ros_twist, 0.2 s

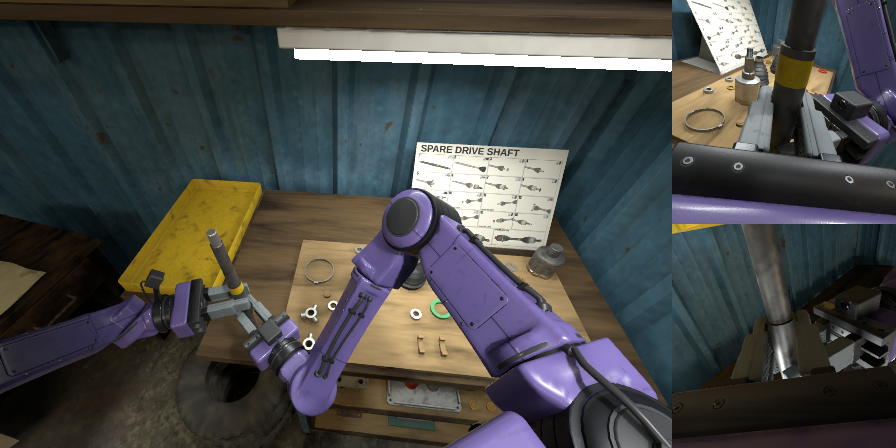R 492 15 151, 93 36 3, -36 93 -1, 25. L 490 11 191, -16 -99 0, -99 16 0, 24. Base. Head -23 45. Camera 124 -32 713, 65 -28 -71, -40 -92 0

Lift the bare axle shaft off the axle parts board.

right_twist: {linear: {x: 0.001, y: 0.004, z: 0.018}, angular: {x: 0.01, y: -0.04, z: 0.01}}
right_gripper: {position: 0.023}
left_twist: {linear: {x: 0.000, y: 0.001, z: 0.000}, angular: {x: 0.00, y: 0.00, z: 0.00}}
left_gripper: {position: 0.015}
cmd_vel: {linear: {x: 0.000, y: 0.000}, angular: {z: 0.00}}
head: {pan: 0.00, tilt: 0.00}
